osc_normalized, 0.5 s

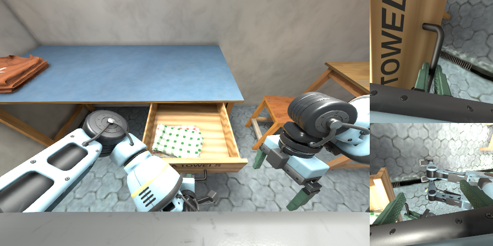R 287 -240 885, -38 6 -93, -91 -20 36, 110. L 342 -17 698, 68 -8 -73, -74 0 -68, 12. Base. Head 0 52. Camera 206 0 1251, 62 0 -78, 0 -100 0

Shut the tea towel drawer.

[0.000, 0.000, 0.000, 0.000, 0.000, 0.000, -1.00, 0.246, 0.001, 0.000, 0.000, 0.000, 0.000, 1.00, 0.000, 0.000, 0.000, 0.000, 0.000]
